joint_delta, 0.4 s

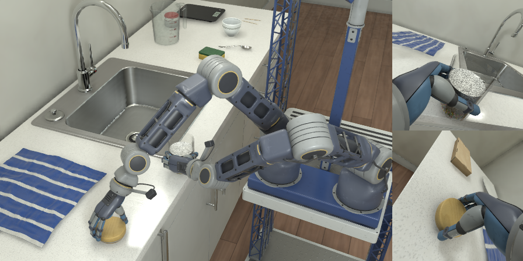R joints 41 35 8 95 16 14 -28, 718 -457 24, 0 -1 -100, 93 -37 0, 78, tips 13 -6 105, 18 85 105, 3 84 105, -11 80 102. L joints -23 50 43 104 90 33 -74, 375 -424 58, -83 -42 -37, -45 89 0, 80, tips 14 14 102, 17 -80 107, 4 -78 105, -11 -77 103. Torso joints 604. Camera 1443 168 1019, -73 -36 -58, -45 89 0

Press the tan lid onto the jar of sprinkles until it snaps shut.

R503499503503504495501485t501547497i499473502m501481499r501492500 L499499500500499499503483t500469504i500521501m500514498r500503500
